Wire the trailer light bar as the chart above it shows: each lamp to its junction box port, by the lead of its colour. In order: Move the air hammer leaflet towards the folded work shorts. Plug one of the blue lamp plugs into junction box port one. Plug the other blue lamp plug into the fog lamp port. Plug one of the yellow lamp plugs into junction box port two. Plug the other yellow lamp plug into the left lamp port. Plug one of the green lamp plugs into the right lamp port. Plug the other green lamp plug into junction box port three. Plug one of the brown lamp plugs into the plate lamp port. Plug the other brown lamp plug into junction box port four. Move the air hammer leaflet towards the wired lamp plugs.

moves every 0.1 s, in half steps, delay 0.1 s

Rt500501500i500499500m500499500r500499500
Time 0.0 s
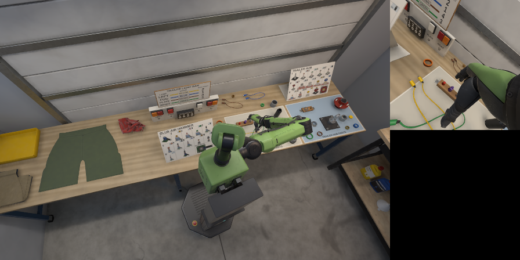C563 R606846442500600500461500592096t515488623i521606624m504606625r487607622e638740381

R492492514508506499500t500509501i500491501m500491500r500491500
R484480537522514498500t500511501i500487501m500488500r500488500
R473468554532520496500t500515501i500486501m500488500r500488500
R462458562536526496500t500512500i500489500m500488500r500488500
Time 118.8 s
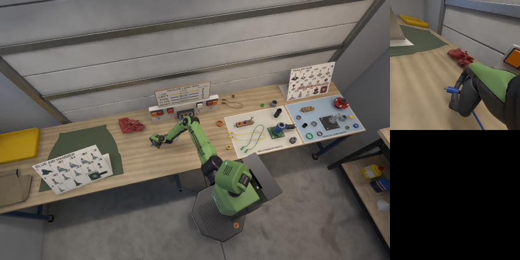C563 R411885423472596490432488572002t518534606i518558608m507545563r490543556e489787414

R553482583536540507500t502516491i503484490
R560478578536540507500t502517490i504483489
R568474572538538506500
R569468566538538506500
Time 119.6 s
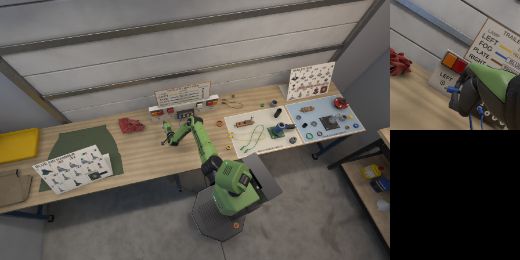C563 R435873455477580555480441578002t518534606i518557607m507545563r490543556e495791415

R554448524533526509500
R546452515530524508500
R531464510522516506500
R514482504511508503500
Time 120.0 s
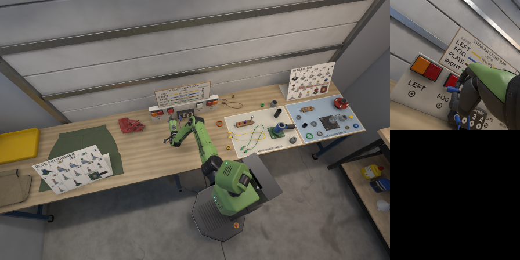C563 R448862461485564576498423564002t518534606i518557607m507545563r490543556e497792416

Rt501515492i503485491
Rt501510495i502489494m500501499r500501499
Rt501507497i502492496
hold
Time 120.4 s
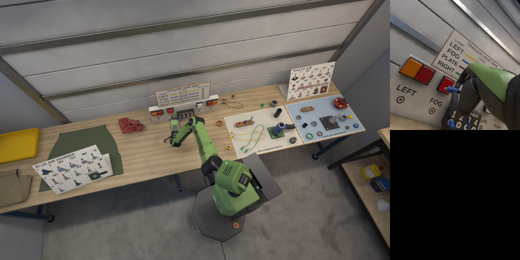C563 R449860462487560579502421561002t518534606i518557608m507545562r490543556e498792416

B500500501
Rm500500501r500499501 B500500511
B500500529
R498498497 B500500546
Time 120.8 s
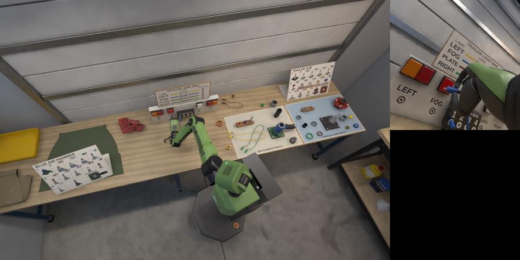C563 R448860461486560579501421561003t518534606i520558608m507546562r490544555e497792415

B500500552
B500500546
B500500531
B501500511
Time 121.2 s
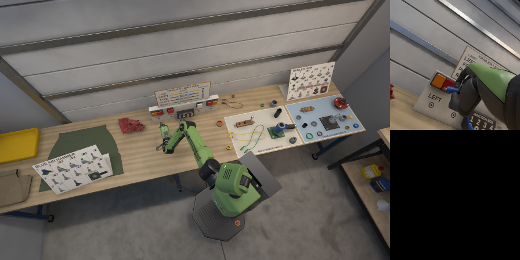C563 R428860445476560576493420560003t518534606i520558608m507546563r490543556e482792406

R503500503 B505500497
B512500488
B520500484
R497500497 B528500479
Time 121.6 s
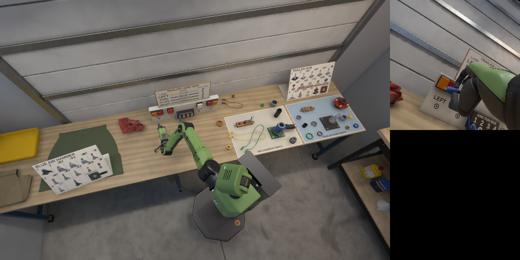C563 R426860443475560576493421560003t518534606i520558608m507546563r490543556e480792405

B534499474
R500502500 B540499468
B546499464
B552498460
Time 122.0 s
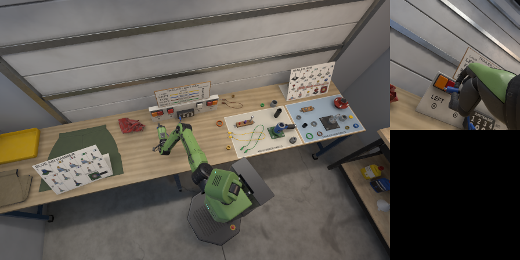C563 R425860445481560578497420561003t518534606i520558608m507546563r490543556e477792403

B558498454
R499500498 B562497451
R500500500 B566497448
B569497445
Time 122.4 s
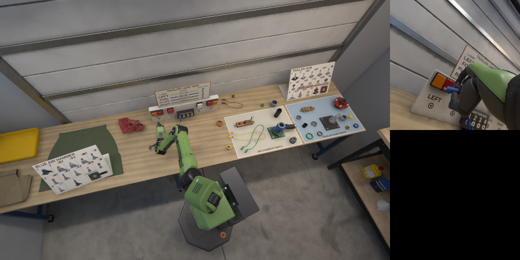C563 R424860448492560580505420560003t518534606i520558608m507546563r490543556e470792399

B571497444
B573496441
B574496440
B575496440
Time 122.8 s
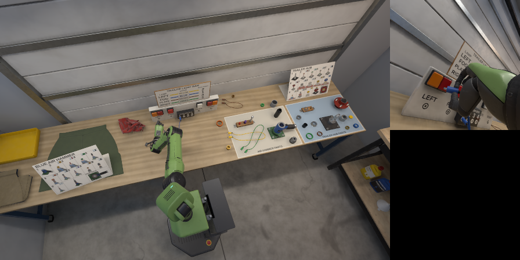C563 R425860451505560580515420559003t518534606i520558608m507546563r490543556e461792396

B574496441
B574496441
B571496444
B568496446
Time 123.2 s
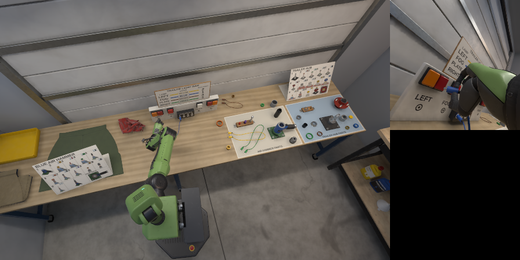C563 R425860455519560578525420555003t518534606i520558608m507546563r490543556e451792394

B565496449
B561497452
B557497456
B551497460
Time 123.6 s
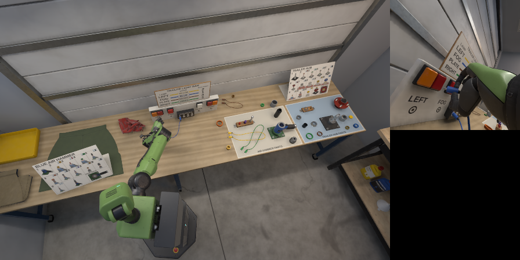C563 R426860458529560574532420551003t518534606i520558608m507546563r490543556e443792394

B546498465
B540498471
R500500500 B533499475
B526499480
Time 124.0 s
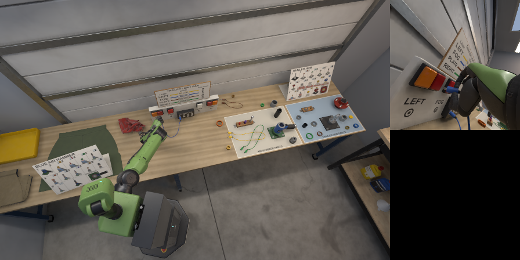C563 R427860461539560570539420547003t518534606i520558608m507546563r490543556e436792395

R500498500 B518499486
B511499491
hold
R501500498
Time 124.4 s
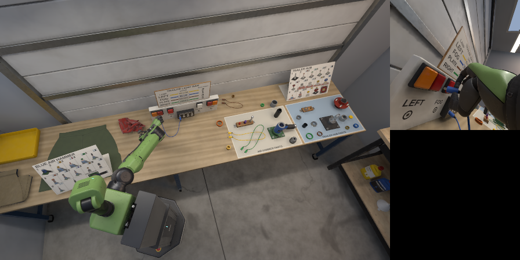C563 R427860462542560568541420545003t518534606i520558608m507546563r490543556e433792396

Rt502508496
hold
hold
hold
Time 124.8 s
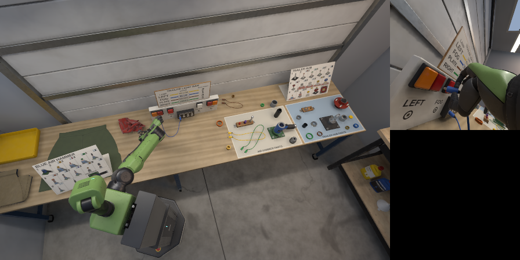C563 R427860462542560568541421545003t519534606i520558608m507546563r490543556e433792396

hold
hold
hold
hold
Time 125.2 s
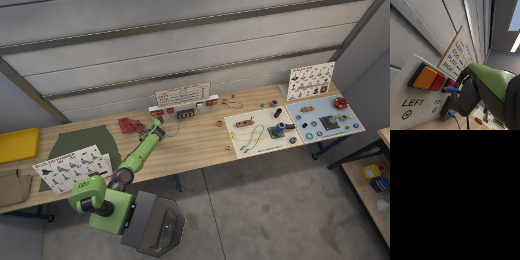C563 R428860462542560568541421545003t519534606i520558608m507546563r490543556e434792396

B500500500
R500508500e500510500
R500524500e500524500
R500540500e500540500
R498552499e501548498
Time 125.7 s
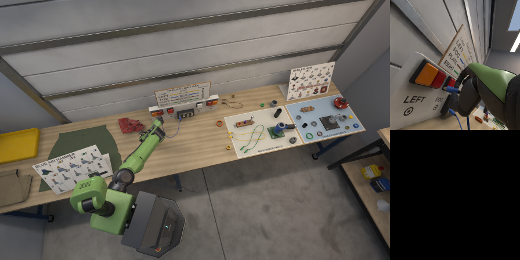C563 R428862462542560568541420545003t519534606i520558608m507546563r490543556e434794396

R498560499e503552497
R498558499e503550497
R500552500e501548498
R500550500e500546500
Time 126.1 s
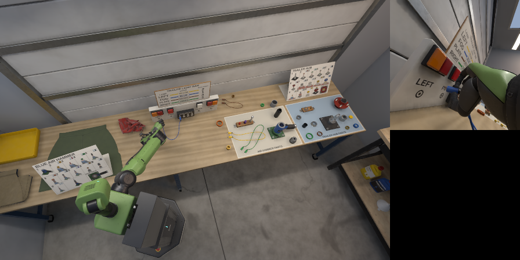C563 R428873462542561567542422546003t519534606i520558608m507546563r490543556e434805396

R500550500e500546500
R498546499e500546500
R498538499e497542501
R498522499e497528501
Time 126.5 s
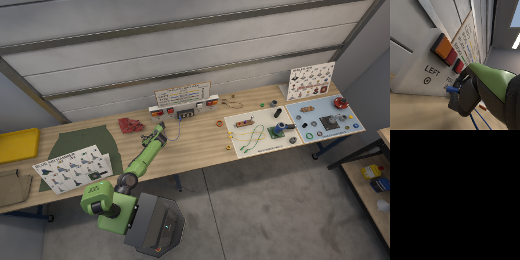C563 R428884462542561568541421545003t519534606i520558608m507546563r490543556e434815396

hold
R500498500
hold
hold
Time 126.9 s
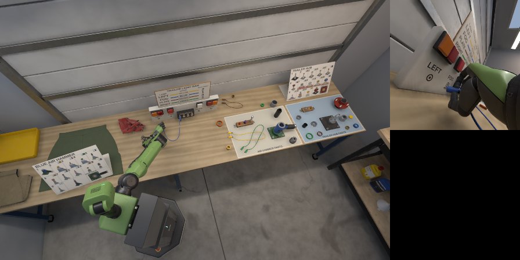C563 R427886462542560568541420545003t519534606i520558608m507546563r490543556e434818396

hold
R517498512507508504500
R536496525512518508500
R551498530517524512500
R557500530519526513500
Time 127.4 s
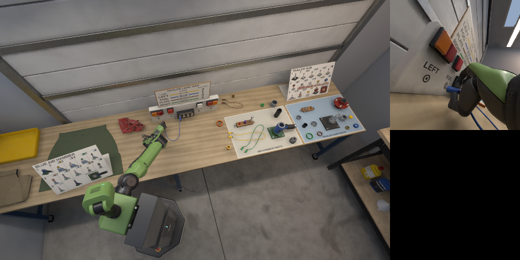C563 R431885465545558568546420539003t519534606i520558608m507546563r490543556e434821395

R558504522517526512500i500491495
R553508512513524511500t502510495i501489494
R545508505512520508500t502512494i502488493
R535506501508516507500t501508496i502492495
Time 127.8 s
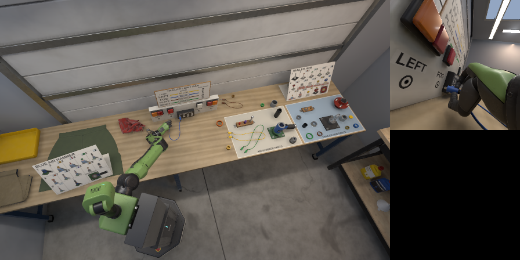C563 R443886470552555566558421520003t519534606i518558608m507546563r490543556e434828392

R519504500505510504500
R506502500
hold
hold
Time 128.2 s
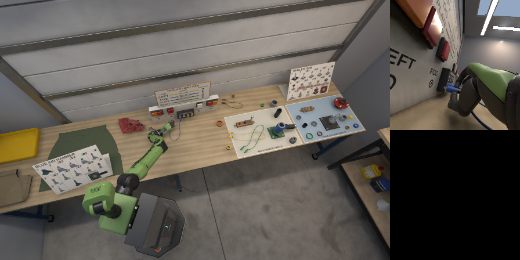C563 R448887470555554564562423511003t520534606i519558608m507546563r490543556e433832391

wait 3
R500498500
hold
R500498500
hold
hold
R506498508497498497500
R509496516493496496500
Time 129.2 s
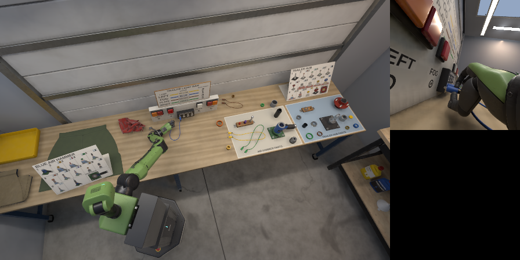C563 R448887470555554564562422511003t520534606i519558608m507546563r490543556e434831391

R505496523496496501500
R497498527498498506500
R493500527497500508500
R494500523498500506500
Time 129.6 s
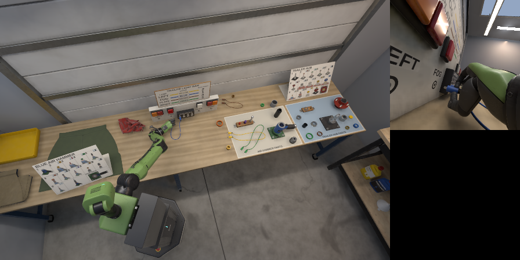C563 R449887474554556563562423515003t520534606i519558608m507546563r490543556e433831392

R495500520498500506500
R497498516500500506500
R496500513
R498500512499498504500
